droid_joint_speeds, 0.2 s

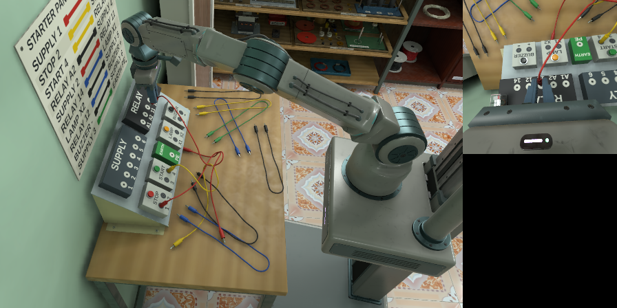R joints -11 61 -47 55 39 79 -34, 716 -95 975, -5 -1 -100, -14 99 -1, 10. Torso joints 535. Base. Camera 366 653 1692, 9 -63 -77, -98 -20 6

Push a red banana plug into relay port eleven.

[0.00, 0.00, 0.00, 0.00, 0.00, 0.00, 0.00, 1.00, 0.000, 0.000, 0.000, 0.00]
